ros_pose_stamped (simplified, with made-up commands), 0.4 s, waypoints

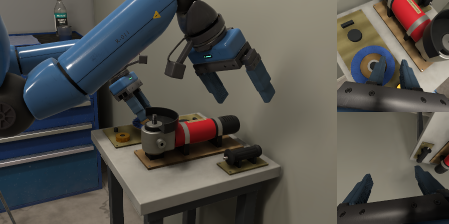R 553 -288 247, 57 -9 -82, -27 92 -28, 94. L 522 101 72, 44 -42 -79, -69 -73 0, 33. Base. Camera 157 -781 449, 41 83 -36, 90 -44 2
right_pose: {position: {x: 0.5529, y: -0.2882, z: 0.2471}, orientation: {x: -0.173, y: 0.938, z: -0.098, w: 0.284}}
right_gripper: {position: 0.0940}
left_pose: {position: {x: 0.5225, y: 0.1008, z: 0.0720}, orientation: {x: 0.879, y: -0.350, z: 0.301, w: 0.120}}
left_gripper: {position: 0.0335}
base: {forward: 0.0000, left: 0.0000, turn_left: 0.000}

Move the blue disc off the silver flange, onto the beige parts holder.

right_pose: {position: {x: 0.5531, y: -0.2880, z: 0.2468}, orientation: {x: -0.173, y: 0.938, z: -0.098, w: 0.284}}
left_pose: {position: {x: 0.5223, y: 0.1006, z: 0.0433}, orientation: {x: 0.877, y: -0.353, z: 0.302, w: 0.122}}
base: {forward: -0.0001, left: 0.0000, turn_left: 0.000}
